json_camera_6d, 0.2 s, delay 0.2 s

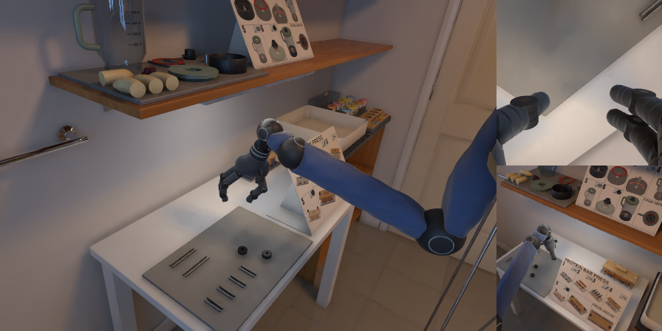R -34 100 1080, -37 75 56, -92 -19 -35, 67, tips 0 -45 177, 15 44 178, -15 44 178. Base. Camera 732, 6 -89 -46
{"arm": {"position": [-0.034, 0.100, 1.080], "rotation": [0.158, 0.638, -0.754, -0.917, -0.188, -0.351], "gripper": 0.067, "thumb": [0.000, -0.045, 0.177], "index": [0.015, 0.044, 0.178], "middle": [-0.015, 0.044, 0.178]}, "base": [0.000, 0.000, 0.000]}

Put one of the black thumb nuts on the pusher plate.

{"arm": {"position": [-0.010, 0.186, 1.003], "rotation": [0.204, 0.489, -0.848, -0.972, -0.001, -0.234], "gripper": 0.067, "thumb": [0.000, -0.045, 0.177], "index": [0.015, 0.044, 0.178], "middle": [-0.015, 0.044, 0.178]}, "base": [0.000, 0.000, 0.000]}
